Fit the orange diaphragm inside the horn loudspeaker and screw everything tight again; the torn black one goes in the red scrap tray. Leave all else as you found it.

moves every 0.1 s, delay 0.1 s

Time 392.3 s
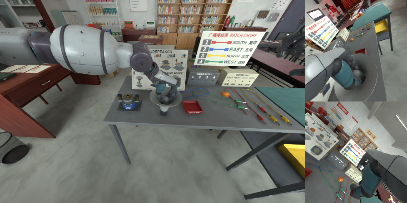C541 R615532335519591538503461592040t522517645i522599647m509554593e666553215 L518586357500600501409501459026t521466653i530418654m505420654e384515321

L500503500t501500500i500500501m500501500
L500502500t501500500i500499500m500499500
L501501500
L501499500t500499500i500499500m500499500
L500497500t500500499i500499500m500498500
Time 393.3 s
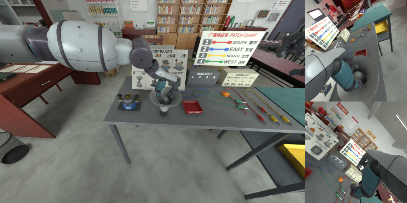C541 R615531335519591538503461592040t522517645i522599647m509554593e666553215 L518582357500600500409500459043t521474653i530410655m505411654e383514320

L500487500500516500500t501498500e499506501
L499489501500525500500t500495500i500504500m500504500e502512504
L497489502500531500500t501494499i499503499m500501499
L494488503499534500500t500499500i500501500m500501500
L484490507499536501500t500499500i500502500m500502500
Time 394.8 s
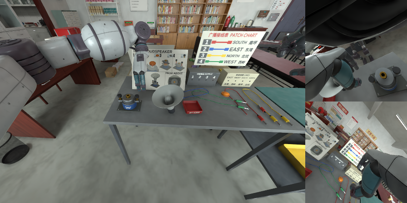C541 R615531335519591537503461592040t522517645i522599647m509554593e666553214 L483577372503600500501500600032t522468653i530416655m506416654e401528331

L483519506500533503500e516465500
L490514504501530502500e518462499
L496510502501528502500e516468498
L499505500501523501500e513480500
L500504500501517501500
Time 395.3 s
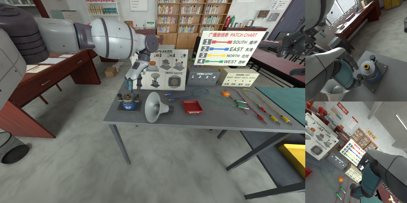C541 R615531335519591537503461592040t522517645i522599647m509554593e666553215 L476586375501600500558500582032t522468653i530416655m506416654e409510331

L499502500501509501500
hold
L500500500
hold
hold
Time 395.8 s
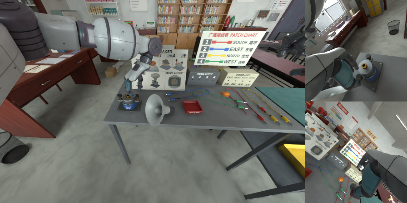C541 R615531335519591538503461592040t522517645i522599647m509554593e666553215 L476587375500600500570500571032t522468653i530416655m506416654e410508331

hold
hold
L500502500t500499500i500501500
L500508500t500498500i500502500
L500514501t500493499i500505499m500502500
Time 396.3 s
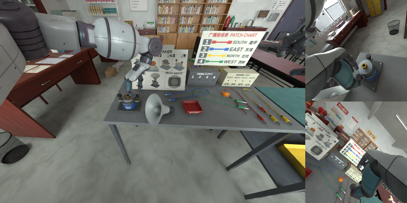C541 R615531335519591538503461592040t522517645i522599647m509554593e666553215 L476587375500600501570500572032t522468653i530416655m506416654e410508331

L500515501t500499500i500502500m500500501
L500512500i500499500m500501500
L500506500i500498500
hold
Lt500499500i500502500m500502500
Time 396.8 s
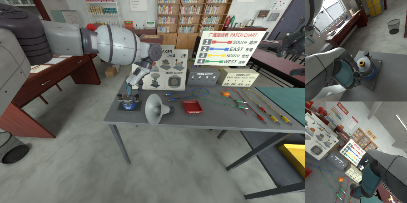C541 R615531335519591538503461592040t522517645i522599647m509554593e666553215 L476593375500600500570500572028t522466653i530418654m506417654e411512332

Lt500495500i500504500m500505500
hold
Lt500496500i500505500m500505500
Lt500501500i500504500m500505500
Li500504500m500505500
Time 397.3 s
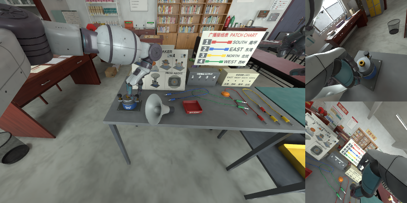C541 R615531335519591538503461592040t522517645i522599647m509554593e666553215 L476593375500600501570500572020t522463653i530422655m506423654e411512332

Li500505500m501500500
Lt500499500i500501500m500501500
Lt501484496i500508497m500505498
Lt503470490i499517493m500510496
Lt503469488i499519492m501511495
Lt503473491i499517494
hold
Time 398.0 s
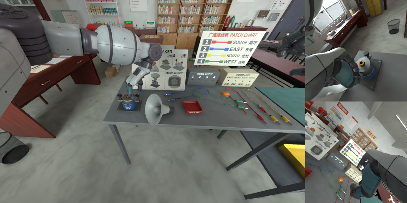C541 R615531335519591538503461592040t522517645i522599647m509554593e666553215 L476593375500600500570500572014t522461653i530427654m506425654e411512332

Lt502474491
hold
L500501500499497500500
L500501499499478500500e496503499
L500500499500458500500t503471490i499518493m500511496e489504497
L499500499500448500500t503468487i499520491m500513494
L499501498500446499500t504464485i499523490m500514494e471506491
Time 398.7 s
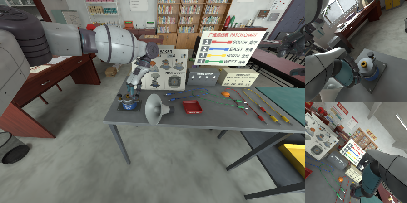C541 R615531335519591538503461592040t522517645i522599647m509554593e666553215 L476593375499600500544500590014t522461653i530427654m506425654e409513331

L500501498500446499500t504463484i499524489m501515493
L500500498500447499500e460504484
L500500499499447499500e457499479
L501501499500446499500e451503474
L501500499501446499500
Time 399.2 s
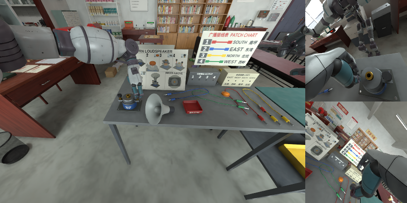C541 R615531335519591538503461592040t522517645i522599647m509554593e666553215 L475593374499600500449500586014t522460653i527426654m505426654e391514324

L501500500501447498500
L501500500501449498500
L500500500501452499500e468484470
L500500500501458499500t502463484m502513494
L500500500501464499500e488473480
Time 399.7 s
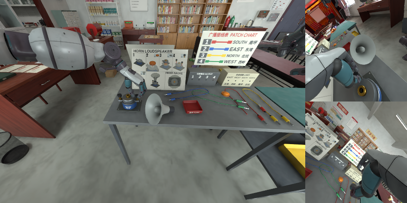C541 R615531335519591538503461592040t522517645i522599647m509554593e666553215 L476593374499600499400499508014t522460653i527426654m505426654e369511310

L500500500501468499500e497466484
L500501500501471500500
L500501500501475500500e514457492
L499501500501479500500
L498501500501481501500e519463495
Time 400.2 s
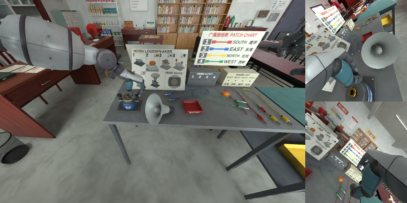C541 R615531335519591538503461592040t522517645i522599647m509554593e666553215 L477593374500600499413500451014t522460653i527426654m506425654e369493302

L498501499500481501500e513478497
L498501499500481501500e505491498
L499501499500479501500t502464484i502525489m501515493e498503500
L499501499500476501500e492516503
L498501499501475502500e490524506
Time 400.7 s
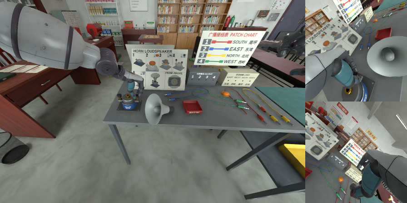C541 R615531335519591537503461592040t522517645i522599647m509554593e666553215 L477593374501600499436500423014t521460653i526426654m505425654e374484301

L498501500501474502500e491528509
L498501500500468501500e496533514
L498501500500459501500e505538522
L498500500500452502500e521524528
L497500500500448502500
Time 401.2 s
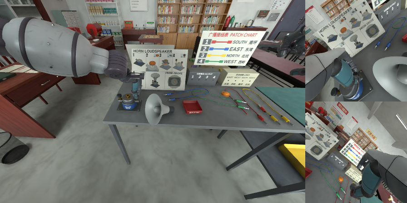C541 R615531335519591537503461592040t522517645i522599647m509554593e666553215 L478593374501600499488499401014t521460652i526425654m505425654e371500308

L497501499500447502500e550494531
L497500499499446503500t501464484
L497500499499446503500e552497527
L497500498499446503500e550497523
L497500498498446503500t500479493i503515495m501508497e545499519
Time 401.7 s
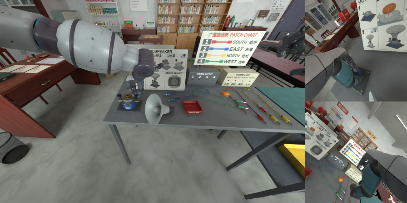C541 R615531335519591537503461592040t522517645i522599647m509554593e666553215 L477593375502600500576498435014t521460653i526426654m505425654e394500322

L498500497498447502500t500498500i500501500m500501500e537505516
L498500497499457502500t500499500i499499500m500499500
L499500498499477502500t499500500i499499500m500499500
L500501497498504501500t499500499i499499499m500499499
L501501497499531501500i499499500m500498500e489493494
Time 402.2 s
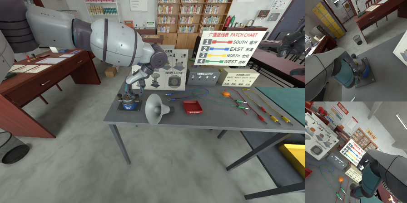C541 R615531335519591537503461592040t522517645i522599647m509554593e666553215 L476593375501600501600499509018t522463653i526423654m505424654e410502329

L501500498500548500500t499503499i498496500m500495500e479488488
L501499498500554500500t499504499i501495500m500494500
L501500498500555499500t499504500i502495500m501496500
L500500498500554499500t500502501i504497500e448513479
L500500498501554499500t500500501i503500500
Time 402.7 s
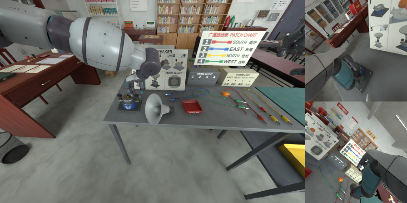C541 R615531335519591538503461592040t522517645i522599647m509554593e666553215 L477593375500600499577499436028t521467652i526417654m505418654e396499323

L499500498501555498500e443514469
L499499497500553498500
L499498497501550498500e455514469
L499499499501546498500
L499500500501541498500e472510478
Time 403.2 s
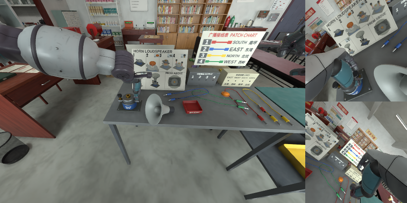C541 R615531335519591538503461592040t522517645i522599647m509554593e666553215 L477593374499600499491499400028t521467653i529417654m506418654e370506309

L498501500500536498500
L498500500500533499500
L499499500500532499500e491506493
L499499501500531499500
L499500501500530498500e493525500
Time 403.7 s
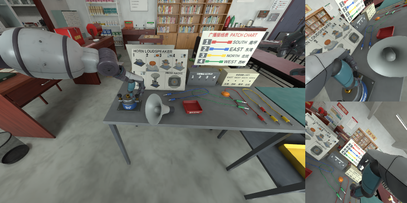C541 R615531335519591538503461592040t522517645i522599647m509554593e666553215 L477593373499600499432499427028t521467653i529417654m506418654e361510302

L499501501500530499500e491540502
L497501501500531499500e496544507
L497500501500534499500
L499501501500536500500
L500500501500539500500
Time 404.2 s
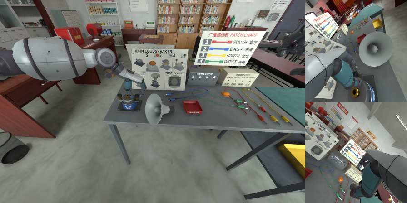C541 R615531335519591538503461592040t522517645i522599647m509554593e666553215 L476593373500600500403500476028t521467653i529417654m506418654e360526304

L499501501499543500500e525514524
L499501501499547500500
L500500502499551500500e542507533
L500500502499554501500
L500500502500555501500e551499533
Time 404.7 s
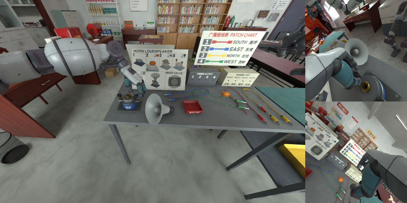C541 R615531335519591537503461592040t522517645i522599647m509554593e666553215 L476593374501600500415501553028t521467653i529417654m506418654e374533317

L501501501500555501500e550492529
L501500502500555501500e547489524
L501500502500555502500e545485520
L501499502500555502500e543467515
L501499501500555502500t500496500i501502500m500503500e539453510
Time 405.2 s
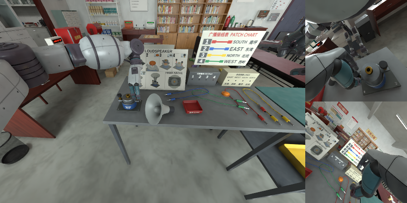C541 R615531335519591537503461592040t522517645i522599647m509554593e666553215 L476593374502600500499500600028t521467653i529417654m506418654e397530330

L501499500500554501500t500495500i501506500m500504500e531456504
L501499500500542501500t500495500i500509500m500504500
L499499501500522502500t500496500i500504500m500504500e509490501
Lt500501500i500499500m500504500
Lm500504501
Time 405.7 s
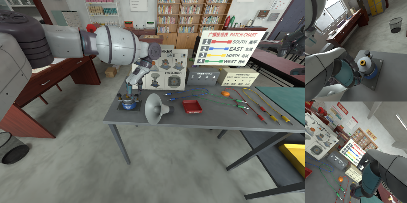C541 R615531335519591538503461592040t522517645i522599647m509554593e666553215 L476593375501600499570500572020t521463654i530423655m506423654e409514332

Lt502486496i500509498m500503499
L501500499501488500500t502478494i500514496m500503498
L500501499501467500500e493505499
L498500499500452500500t502477493i499513496m501505498
L498500498500447500500t503474491i499515495m501506497e476507493
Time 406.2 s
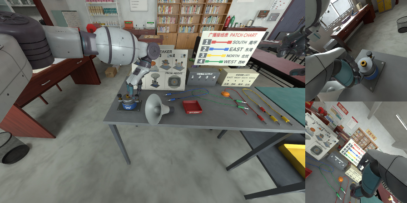C541 R615531335519591538503461592040t522517645i522599647m509554593e666553215 L476593375500600500553500585015t521461653i531425654m505425654e408515332

L499500498500446500500t504470489i499518493m501508496e468504488
L499500498500446499500t505467487i499520492m500509496e461503484
L499500498500446499500t506463485i498522491m500511496e456502480
L500500497500446499500t507462483i498522490m501511495e452500475
L500500497500446498500m501511495e452497472
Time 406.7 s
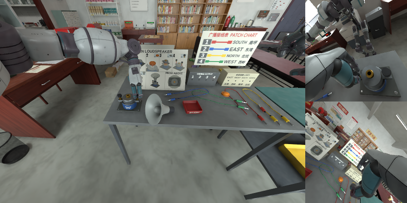C541 R615531335519591538503461592040t522517645i522599647m509554593e666553214 L476593374498600501458499591014t520460653i531426654m505425654e392517326

L501500498501446498500
L501500498501447498500e456488466
L501500498501450498500
L501500498501454499500e474478472
L501500498501461499500
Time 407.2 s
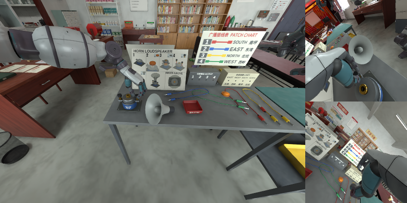C541 R615531335519591538503461592040t522517645i522599647m509554593e666553215 L476593374498600500401498516013t520459652i531426654m505425653e371511311

L501500498501467499500e493469482
L501501498501469499500
L502501499501473500500e513455490
L501501499501478500500
L501501499500480500500e519463495
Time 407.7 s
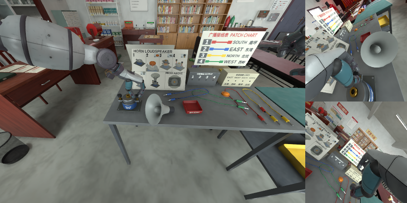C541 R615531335519591538503461592040t522517645i522599647m509554593e666553215 L477593374500600500410500456013t520459652i531426654m505425654e369493303

L500501499500480500500e512477496
L500501498500481501500e506489498
L501501498500480501500e500499500
L501501499500477501500t508464485i498524490m501513495e495511503
L501501499501475501500e490521505
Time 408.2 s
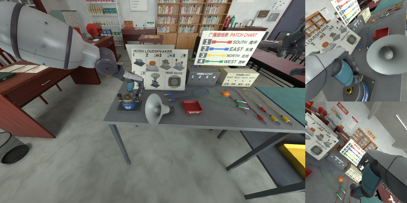C541 R615531335519591538503461592040t522517645i522599647m509554593e666553215 L477593374500600499433500426013t520459652i531426654m505424654e374484301

L501501499501473501500e491529509
L501501500501470500500e495533513
L500501500500462500500t508465485m502512495e503537520
L500501500500455501500e516531527
L500501500500450501500t507467486i500524490m501511495
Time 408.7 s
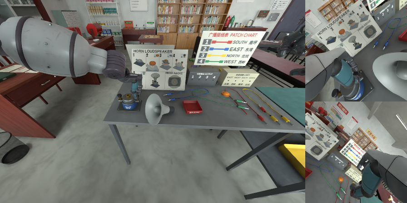C541 R615531335519591538503461592040t522517645i522599647m509554593e666553215 L477593374501600500482500402014t521459653i529424654m505425654e371499306

L500501500500447502500e548498533
L500501500500446502500e554493532
L499501500500446502500
L499501500499446502500t503467486e551498525
L499501500499446502500t502474491i500519494m501507497e549497521
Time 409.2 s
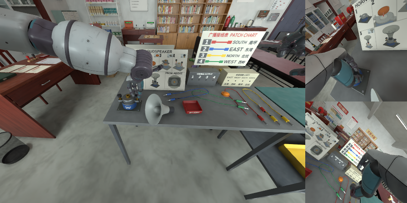C541 R615532335519591537503461592040t522517645i522599647m509554593e666553215 L477593375502600501571500429013t524459653i529424654m505426653e391502321

L499501500499446502500t500491497i500506498m500502499e541502517
L498501500499450502500t499500500i500499500m500499500e533503513
L499501499499469502500m500499500
L499501499499492501500t500500499i499499500m500498500
L500501499499520500500i499499500e494494496
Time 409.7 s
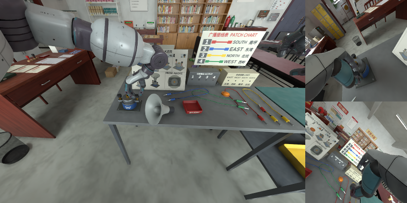C541 R615531335519591537503461592040t522517645i522599647m509554593e666553215 L477593375500600501600500508017t523462653i529423654m505425654e410502329

L500501499499542500500t500502500i500497500m500496500
L501500498500553500500t499505500i500495500m500494500e472488485
L501500498500555500500t498506501i501494500m501495501
L501499498500555499500t498503500i501497500e447513480
L500499498500555499500i501500500e439524477
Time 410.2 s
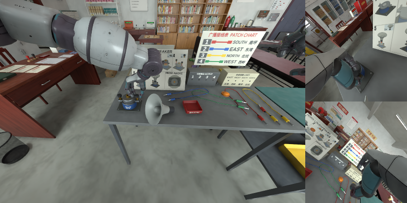C541 R615531335519591538503461592040t522517645i522599647m509554593e666553215 L477593375499600499582501443027t523466653i529417654m505419654e400498324

L499500498501555499500t499499500i500502500
L500499498501554498500i500502500e445515468
L499499498500551498500
L499499498500547498500e458512470
L499499499501543498500
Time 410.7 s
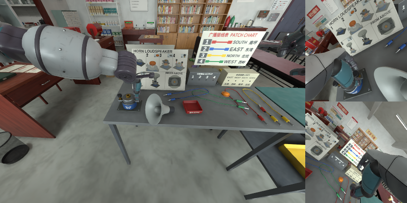C541 R615531335519591538503461592040t522517645i522599647m509554593e666553215 L477593374498600499498499400028t522466653i530418654m506418654e372507311

L499499500501538498500e476506480
L499499500500534498500
L499499500499532498500
L499499500500531498500
L499499501500530499500e492520498
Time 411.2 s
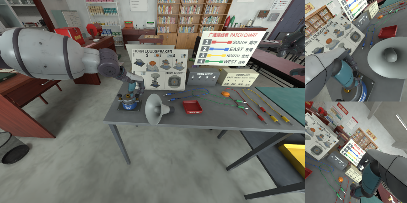C541 R615531335519591538503461592040t522517645i522599647m509554593e666553215 L477593373498600500435499424028t522466653i530418654m506418654e361510302

L499499501500530499500e492532501
L499500501500531499500e495541505
L498500501500532499500
L498501501499533499500
L499499501500536500500
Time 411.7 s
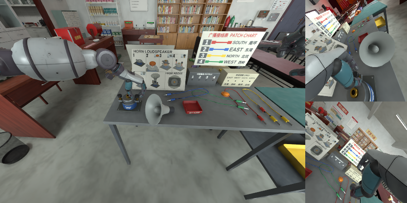C541 R615532335519591538503461592040t522517645i522599647m509554593e666553214 L476593373499600500405499470028t522466653i530418654m506418654e359525304

L499500501500541500500
L500500502499545500500
L499500502499549500500e537509531
L499500502499552501500
L500500502500554501500e548501533
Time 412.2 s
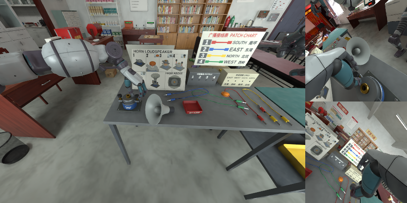C541 R615531335519591538503461592040t522517645i522599647m509554593e666553215 L476593373500600501411500545028t522466653i530418654m506418654e371533315

L501500502500555501500e552493532
L501499502500555502500e550489527
L501499502500554502500e548491524
L501500502500554502500e543479518
L501500502500555502500t500499500i500501500m500502500e542458513
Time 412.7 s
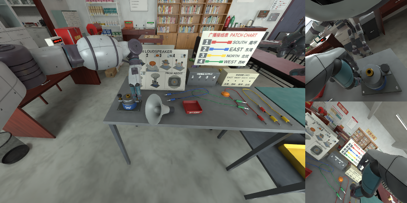C541 R615532335519591537503461592040t522517645i522599647m509554593e666553215 L476593374501600501489499599027t522466653i530418654m506418654e395531329

L501498502500555502500t500496500i500504500m500505500e538450507
L501497501500551502500e527463503
L500499500500532502500t500496500i500504500m500505500
Lt499501500i500505500m500505500
Lt500499500i500501500m501500500
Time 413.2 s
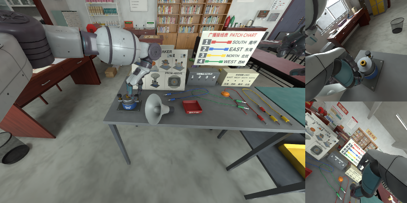C541 R615531335519591538503461592040t522517645i522599647m509554593e666553215 L476593375500600500569500573021t522464653i530422655m506423655e409514332

Lt501486496i500508497m500503498
L500500500500497500500t503473492i500514495m500506497
L500500499501479500500t503472490i500516494m500508496e495503499
L499500499501458500500t503472490i499516494m501508497e488505497
L498500499500448499500t504469487i499519492m501509496e479507494
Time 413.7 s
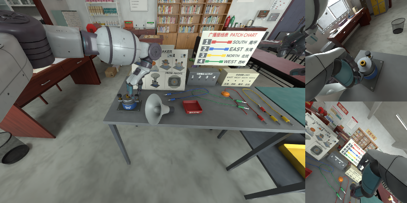C541 R615531335519591538503461592040t522517645i522599647m509554593e666553215 L476593375499600501560500580015t522461653i530425654m505426654e409515332

L498500498500446499500t504465485i499521491m501510495e472505491
L498500498500446499500t505464484i499522490m501511495
L499500498500446499500i499522491e458504482
L499500498500446498500e454499477
L499500497500446498500
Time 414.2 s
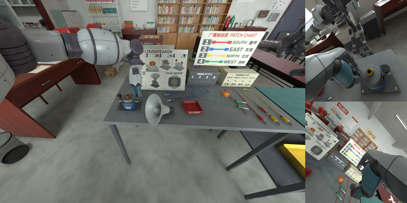C541 R615532335519591538503461592040t522517645i522599647m509554593e666553214 L476593375498600501468499595014t521460652i531426653m506426653e394517327

L499500497500446498500e450497469
L500500497500446498500e454491467
L500500497501449498500
L500500497501452498500e468481469
L501500497501458498500
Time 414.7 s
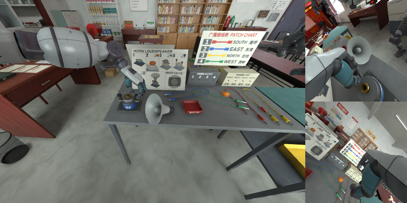C541 R615531335519591538503461592040t522517645i522599647m509554593e666553215 L476593374498600500403498526013t520460652i532426653m506425653e372513312

L501500497500464499500t508464485
L501500498500468499500e498467485
L502500498501471500500
L502501498501475500500e516453491
L501501498500479500500e520457494
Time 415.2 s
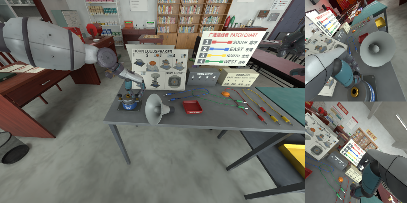C541 R615531335519591538503461592040t522517645i522599647m509554593e666553215 L476593374500600500408500460013t521460652i533426653m506425653e368496303

L501501498500480500500e516469495
L501501498500481500500e509483497
L501501497500481500500e503495499
L501501497500479501500e498505501
L502501498500476501500e492518504
